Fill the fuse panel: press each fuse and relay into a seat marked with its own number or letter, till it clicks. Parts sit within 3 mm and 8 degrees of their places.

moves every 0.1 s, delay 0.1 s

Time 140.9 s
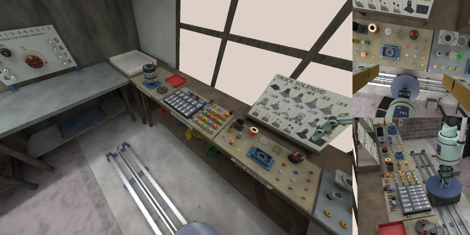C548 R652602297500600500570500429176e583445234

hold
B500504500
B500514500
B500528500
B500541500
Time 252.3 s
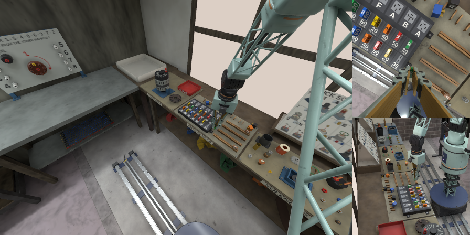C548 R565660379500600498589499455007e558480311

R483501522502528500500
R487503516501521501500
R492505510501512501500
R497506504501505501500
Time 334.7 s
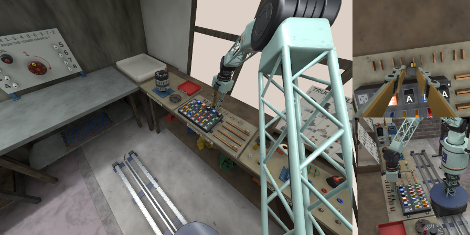C548 R581670436500600500547500412037e567518340

R500506501500500500463
hold
R500500500
hold
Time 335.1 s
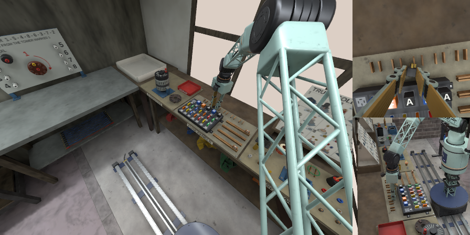C548 R581671436500600500547500412027e568519341

hold
hold
hold
R500495500
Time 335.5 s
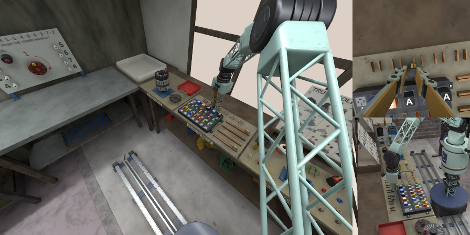C548 R581671436500600500547500412026e568519341

R500490501
R498485503
R495484508500498500500
R487488519500495500500
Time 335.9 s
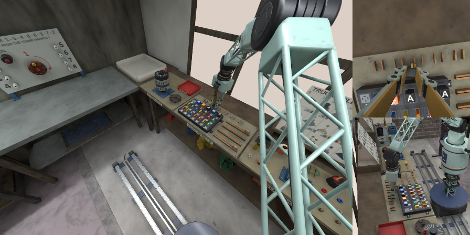C548 R581667437500600500547500412026e567517340

R480495532500493500500
R474501542500491500500
R470502548500490500500
R468502550501490500500
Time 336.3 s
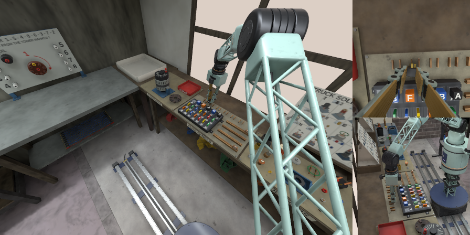C548 R572664451500600498557499418026e563525345

R470504548502490500500
R475508541503491500500
R481512532503493500500
R489513519
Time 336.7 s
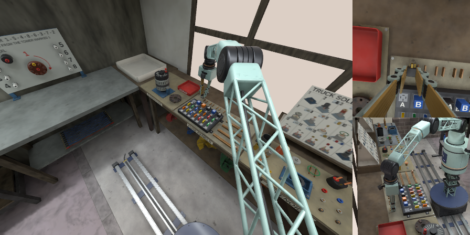C548 R559666471501600498569498427026e554555358

R495510509502498501500
R499507503
R500508501
R500506500
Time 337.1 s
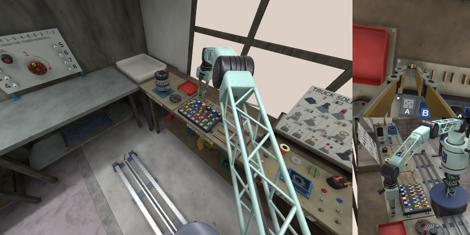C548 R558670473500600500570500428026e553558359

R500504500
hold
hold
hold
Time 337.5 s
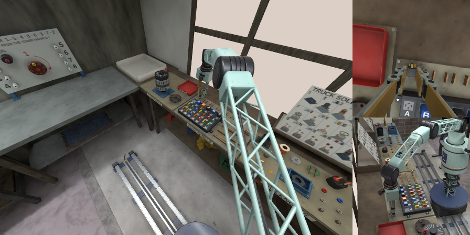C548 R558671474500600500570500428026e554558359

R500500500500500500515
hold
hold
hold
hold
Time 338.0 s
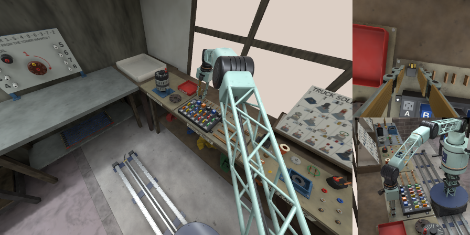C548 R558671474500600500570500428042e554558359

R499495499503500497500
R498490498507500493500
R496483497511500489500
R497483497513500486500
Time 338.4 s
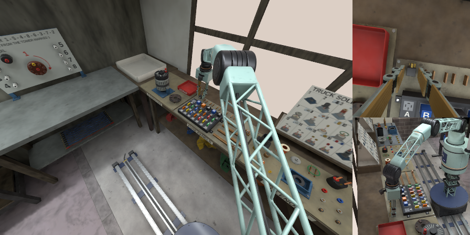C548 R558670473504600504570500428042e551550357

R496483496514500485500
R496486496514500485500
R496490496513500485500
R496493496512501486500
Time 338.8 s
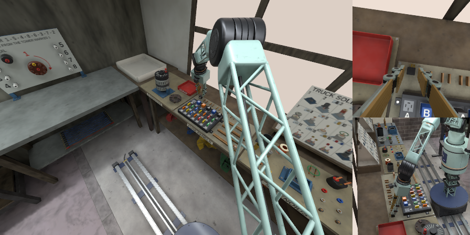C548 R557663472523594524570501428042e541528348

R495495497512501487500
R497498498511500487500
R497501498510500487500
R497502498510500488500
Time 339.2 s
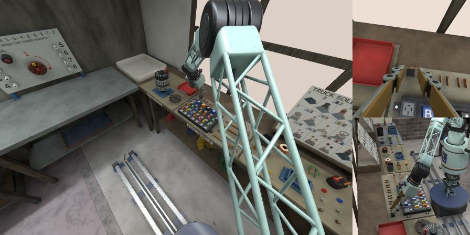C548 R555662470539583539570501428042e532521343

R497505498509500490500
R498506499506500493500
R499506500503501496500
R499504500
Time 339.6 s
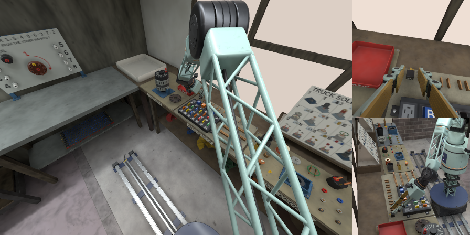C548 R554664470549572549570500429042e526522343

R500502500
hold
hold
R501503500
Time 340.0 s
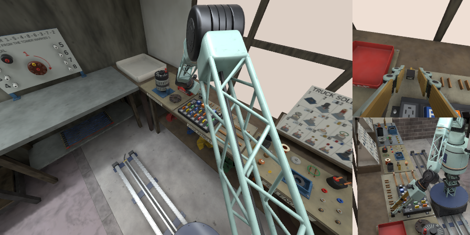C548 R554665470551571549569500428042e525524343

R501507500
R501512500
R500515500
R500515500
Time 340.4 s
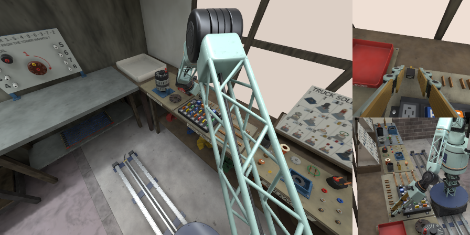C548 R554668470551571549569500428042e525525344

R500513500
R500508500
R499506500500500500460
R499503500500500500460
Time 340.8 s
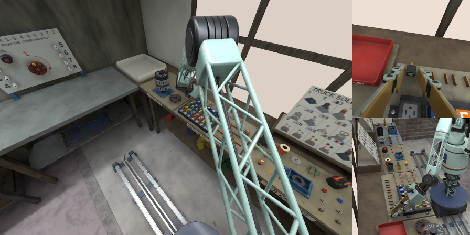C548 R554673470551571549569500428042e524529346

R500501500500500500460
R501500500500500500466
hold
hold
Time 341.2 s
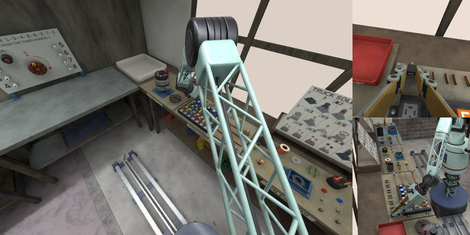C548 R554674470551571549569500428027e524530346

R500499500
R500494500
R500488500
R499480499500501502500
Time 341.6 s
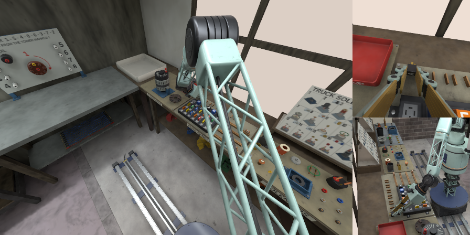C548 R554672470551571549569500428026e524529346

R499474498500504506500
R497472496500509512500
R496475494499513519500
R495483493499515523500
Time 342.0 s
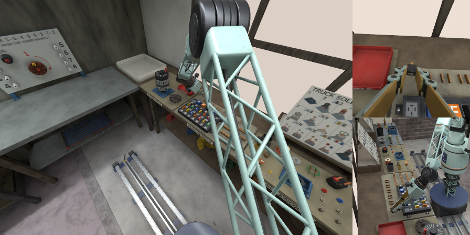C548 R553660468545578544559511420026e528519341

R494490492500516525500
R494495493500517526500
R495498492500517526500
R495499492500516526500
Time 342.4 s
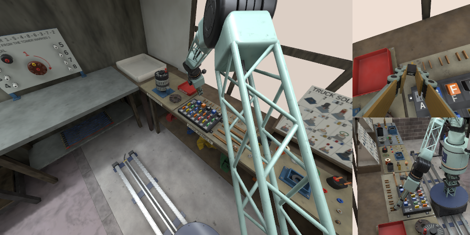C548 R551657465528589536534526410026e534514339

R495499491500515525500
R496500491500515525500
R495500491500515525500
R496501492500515524500
